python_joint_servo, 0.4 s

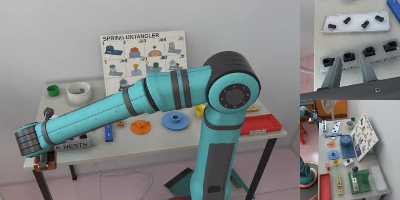R joints -67 -5 120 -53 67 -75, 418 432 86, 72 -19 -67, -25 -97 0, 33. Base. Camera -351 371 771, 74 -30 -60, -38 -93 0
arm.servo_j([-1.177, -0.079, 2.101, -0.919, 1.176, -1.309])
arm.gripper.move(0.033)
base.move(0.000, 0.000, 0.000)

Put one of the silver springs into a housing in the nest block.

arm.servo_j([-1.011, -0.036, 1.984, -0.669, 1.376, -1.223])
